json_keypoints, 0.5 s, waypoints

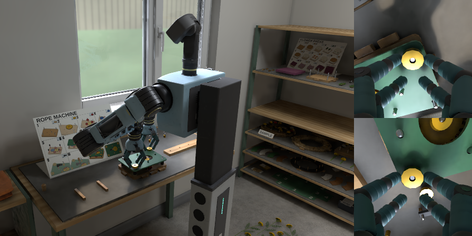R 365 -93 78, 0 0 -100, 48 87 0, 29, tips 19 -23 131, 19 22 131, -19 17 131, -19 -17 131. L 287 94 79, 3 -1 -100, 57 82 1, 28, tips 19 22 131, 19 -22 131, -19 -16 131, -19 16 131. Base. Camera -686 1075 820, 56 -76 -34, -79 -61 4
{"right": {"points": [364.7, -93.7, 198.3, 352.8, -114.7, 78.2, 376.5, -72.1, 78.4], "thumb": [18.8, -23.2, 130.7], "index": [18.6, 21.8, 131.5], "middle": [-18.6, 17.4, 131.2], "ring": [-18.6, -17.1, 131.2]}, "left": {"points": [283.4, 95.3, 198.9, 301.1, 113.2, 79.1, 273.4, 73.9, 78.8], "thumb": [18.6, 22.0, 130.7], "index": [18.6, -22.3, 131.1], "middle": [-18.6, -16.2, 130.8], "ring": [-18.6, 16.4, 130.7]}, "base": [0.0, 0.0, 0.000]}

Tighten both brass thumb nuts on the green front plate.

{"right": {"points": [346.8, -103.5, 197.9, 332.0, -102.3, 77.9, 361.7, -104.3, 77.9], "thumb": [18.8, -15.4, 129.1], "index": [18.6, 8.1, 126.7], "middle": [-18.6, 5.1, 126.7], "ring": [-18.6, -4.9, 126.8]}, "left": {"points": [269.2, 89.9, 198.6, 282.5, 83.3, 78.8, 255.9, 87.9, 78.6], "thumb": [18.7, 1.0, 122.8], "index": [18.6, 8.8, 117.2], "middle": [-18.6, 9.3, 117.6], "ring": [-18.6, -9.0, 117.6]}}
